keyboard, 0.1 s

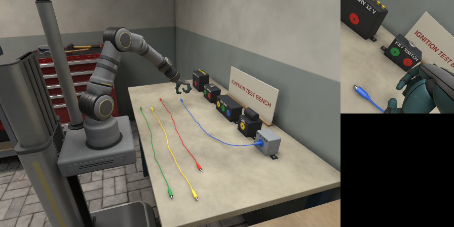R 59 471 1105, -2 99 12, 99 0 15, 10, tips 15 23 90, 14 56 91, 6 37 62. Base. Camera 535, -2 47 88, 100 3 0

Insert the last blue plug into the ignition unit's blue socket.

> x1
